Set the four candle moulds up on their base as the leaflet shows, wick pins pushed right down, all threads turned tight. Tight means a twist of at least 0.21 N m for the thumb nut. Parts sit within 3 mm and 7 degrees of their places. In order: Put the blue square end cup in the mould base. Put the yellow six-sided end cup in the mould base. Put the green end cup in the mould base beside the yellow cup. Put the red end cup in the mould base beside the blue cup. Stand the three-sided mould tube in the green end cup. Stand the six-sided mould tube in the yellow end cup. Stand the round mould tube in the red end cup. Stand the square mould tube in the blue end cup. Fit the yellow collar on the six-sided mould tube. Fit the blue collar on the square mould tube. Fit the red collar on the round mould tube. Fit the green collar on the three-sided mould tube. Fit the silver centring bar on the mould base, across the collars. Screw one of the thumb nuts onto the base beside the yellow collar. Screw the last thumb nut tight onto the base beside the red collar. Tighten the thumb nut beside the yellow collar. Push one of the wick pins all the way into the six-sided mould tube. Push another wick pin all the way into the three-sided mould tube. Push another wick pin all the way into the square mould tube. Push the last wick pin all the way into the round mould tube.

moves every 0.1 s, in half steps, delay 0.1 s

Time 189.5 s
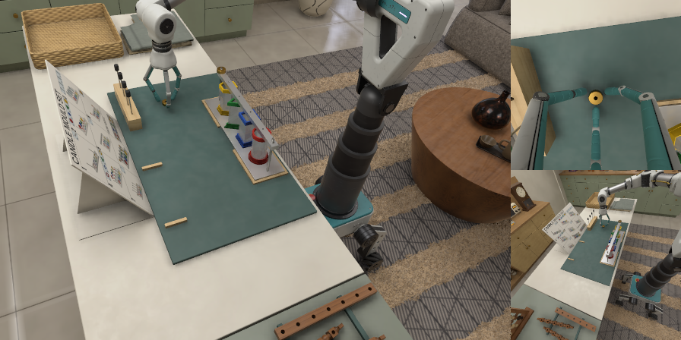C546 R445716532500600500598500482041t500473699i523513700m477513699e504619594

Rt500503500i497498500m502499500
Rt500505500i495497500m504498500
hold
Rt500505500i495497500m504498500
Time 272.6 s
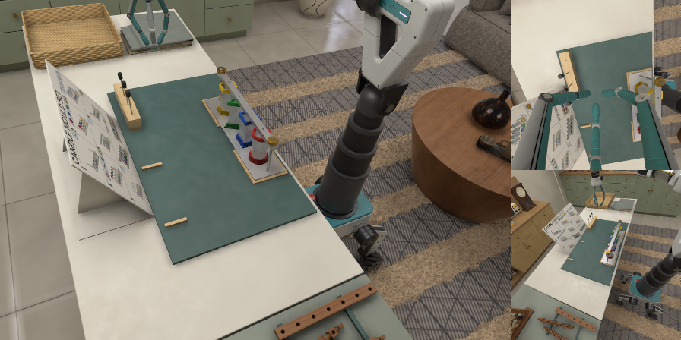C546 R437657524502600501596498473025t500481699i517510699m484509700e499602586

R382568496499530506500
R394578496499530506500
R411586496498528504500
R438586498499524503500
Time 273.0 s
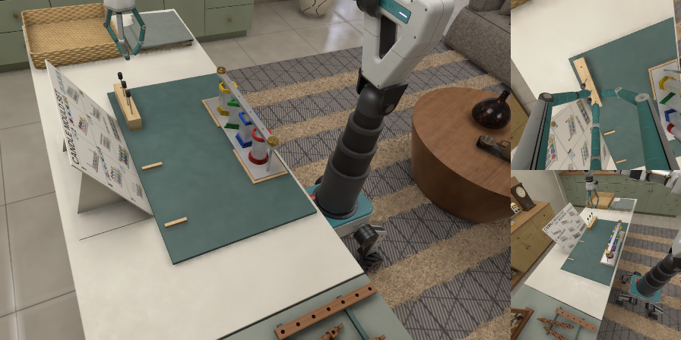C546 R418668524501600500590499457025t500481699i517510699m484509700e495604570

R465576497501516504500
R484552498501510504500
hold
hold
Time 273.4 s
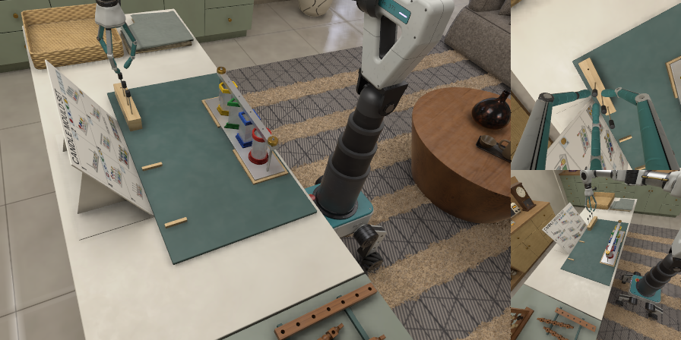C546 R411680523500600500586500449025t500481699i517510699m484509700e494608560

hold
hold
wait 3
R507498500
hold
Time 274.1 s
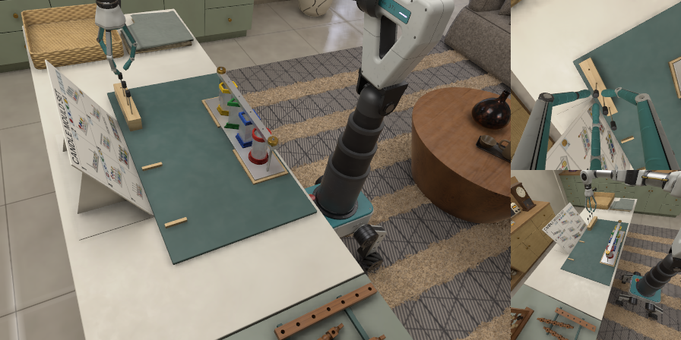C546 R411680523500600500586500449025t500481699i517510699m484509700e494609560

hold
hold
hold
R504514499
R503526498
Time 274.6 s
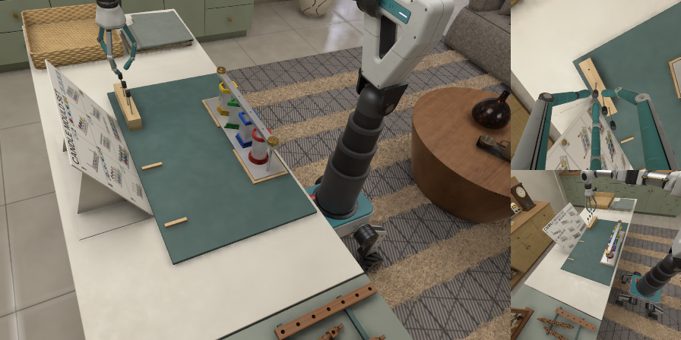C546 R411680523500600500586500449025t500481699i517510699m484509700e494609560

R503534498
R503532498
R504522499500500500500
hold
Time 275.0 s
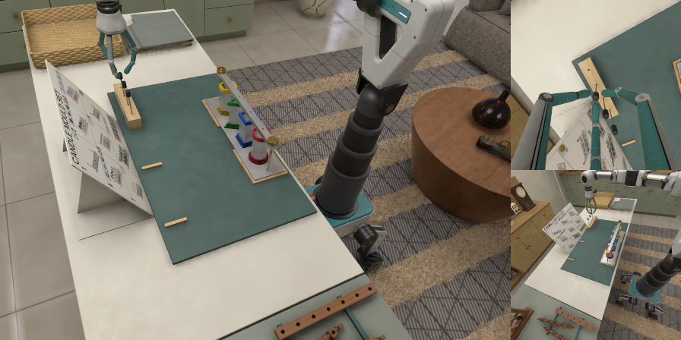C546 R411684523500600500586500449025t500481699i517510699m484509700e494611559

hold
Rt500503500i498499500m503498499
Rt500505500i496498500m505497499
Rm505497500
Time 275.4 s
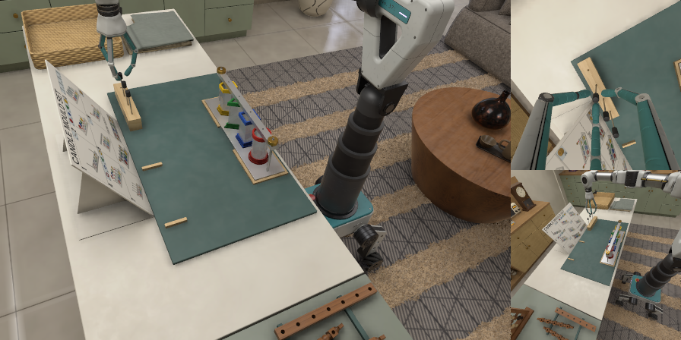C546 R411686523500600500586500449024t500481699i517510699m484509700e494611559

Rt500505500i496498500m504498500
Rt500505500i496498500m504498500
Rt500505500i496498500m504498500
Rt500501500i501500500m501500500
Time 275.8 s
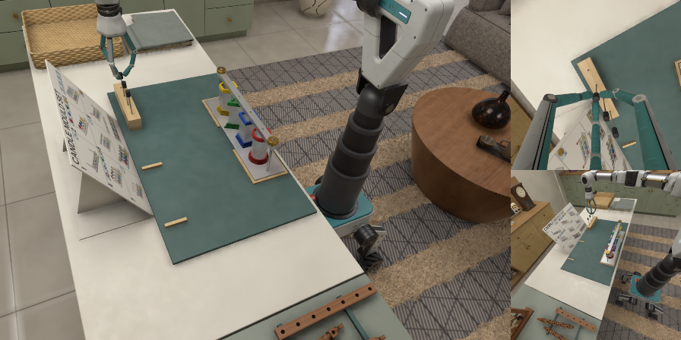C546 R411686523500600500586500449012t500488700i512507699m490506699e494612559

Rt500504498i495496497m506497497
Rt500509496i488493495m511493495
Rt500512495i483490493m515491493
Ri484491494
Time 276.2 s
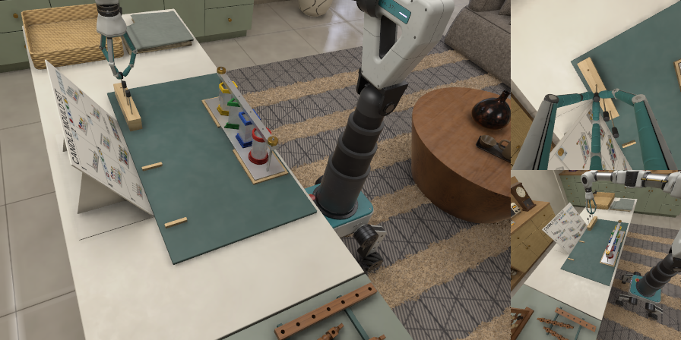C546 R411686523500600500586500449010t500490699i511507699m491505699e494612559

hold
hold
R504476499
R506450498
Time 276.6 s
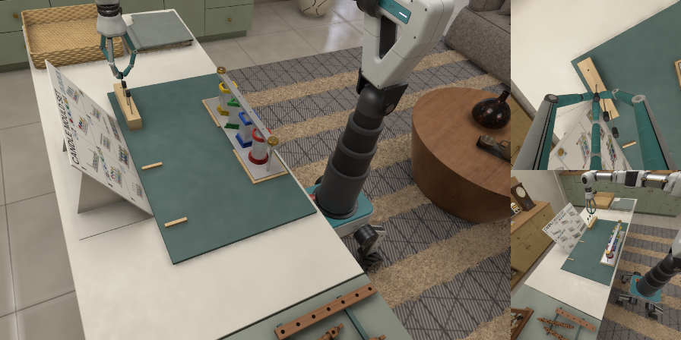C546 R411686523500600500586500449009t500490698i511507699m491505699e494612559

R507416500
R514394500
R540388502
R569392503
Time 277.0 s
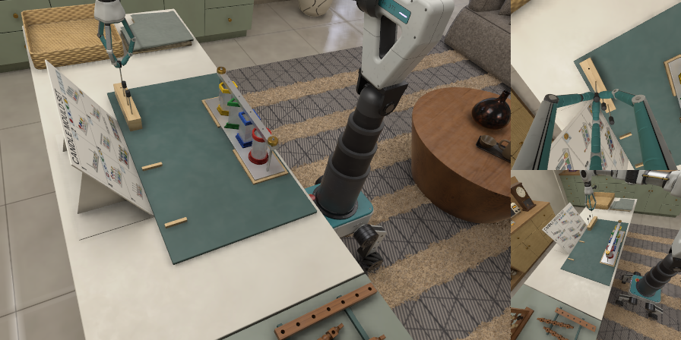C546 R412673523500600500586500449009t500490698i511507699m491505699e494607560

R597408505
R617424507
R627438507501500497500
R633448506
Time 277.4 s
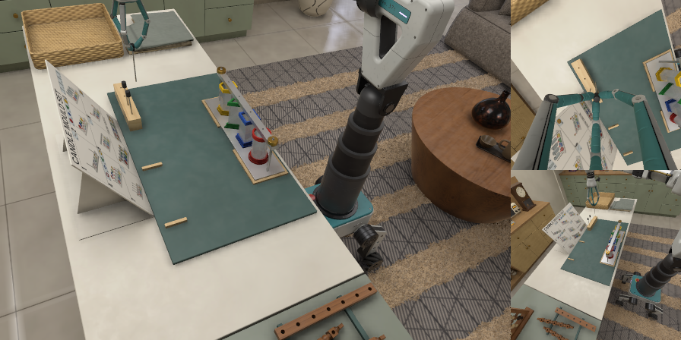C546 R426658524499600500586501449009t500490698i511507699m491505699e496602576

R638454505
R639460504
R639464504e529490569
R642470504
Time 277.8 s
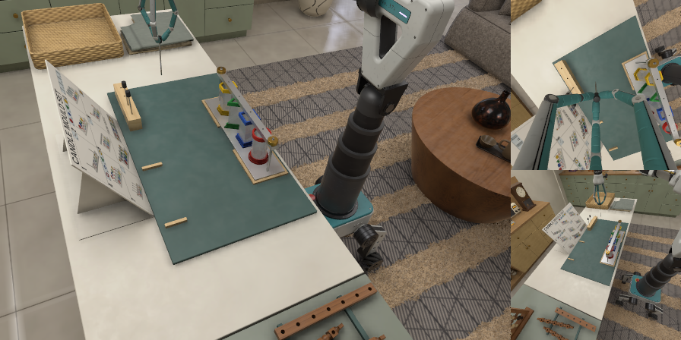C546 R447651524499600500586501449009t500490698i511507699m491505699e501601590

R642472504
R642478504
R642480504
R642484504
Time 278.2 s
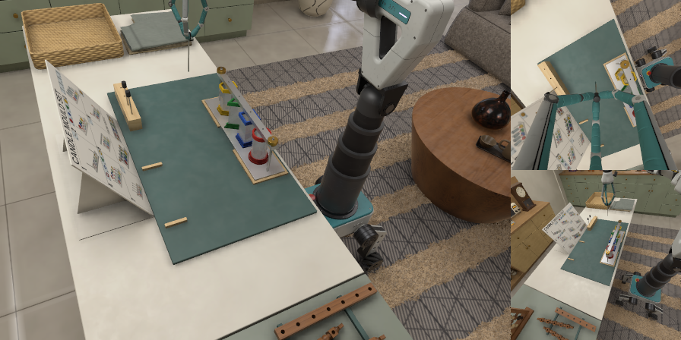C546 R469647525499600500586501449009t500490698i511507699m491505699e506600601

R639488504501500497500t500510497m515493494
R632494504
R610504504
R582514504
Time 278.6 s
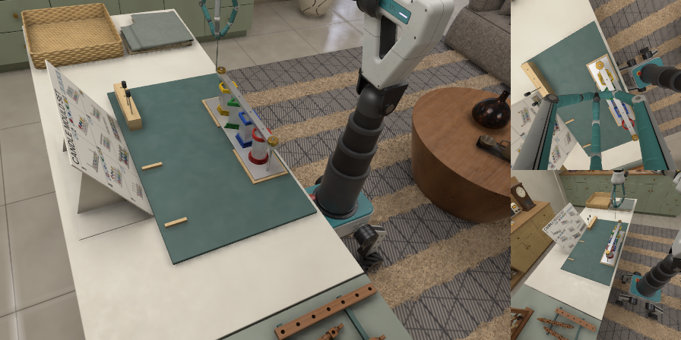C546 R490645526500600500586500449009t500490699i511507699m492505699e510600607

R552516502
hold
hold
hold
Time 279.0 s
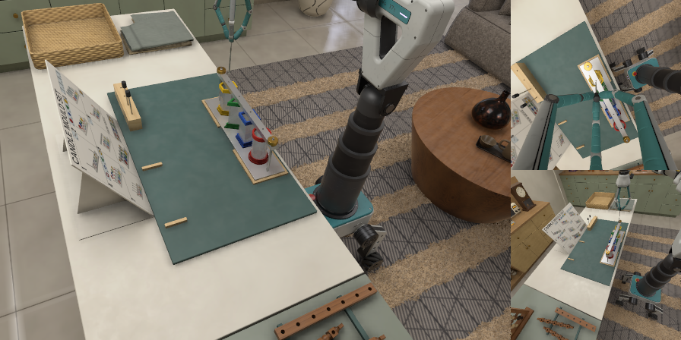C546 R498646526500600500586500449009t500490699i511507699m492505699e511601609

hold
R502500499
hold
hold
R501500497
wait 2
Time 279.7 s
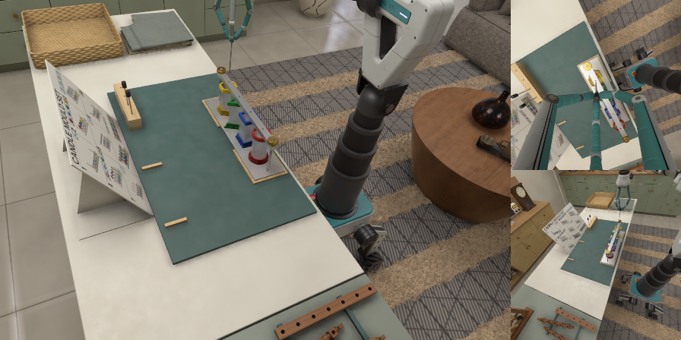C546 R498646526501600500586499449009t500490699i511507699m492505699e511601609

hold
hold
R503520501
R501538502497500499500
R501542502
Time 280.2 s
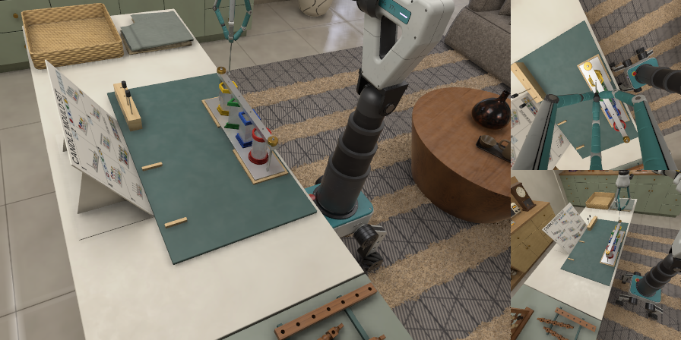C546 R498648526501600500586499449009t500490699i511507699m492505699e511601609

R501532502
R502520499
R503514498
R503512498
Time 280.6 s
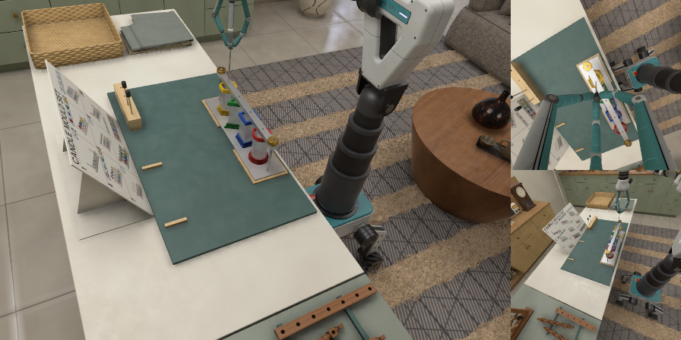C546 R498653526501600499586499449009t500490699i511507699m492505699e513603611

R504512499i484490493
hold
hold
hold
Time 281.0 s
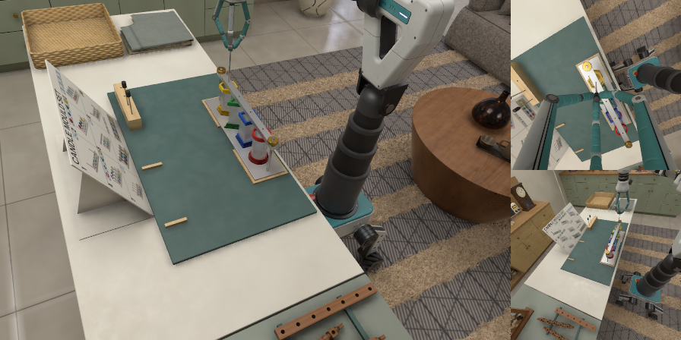C546 R498654526501600499586498449009t500490699i511507699m492505699e513604611

R502506499
R502508499
hold
hold
hold
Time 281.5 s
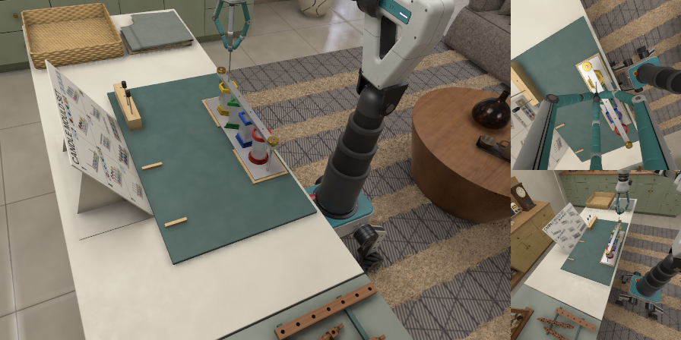C546 R498655526501600499586498449009t500490699i511507699m492505699e513604611

R503522498t501512496i481489492m517491493e507498510
R503542498t501514495i478487490m520489491
R502566499t501515495i477487490m521489491
R502582499
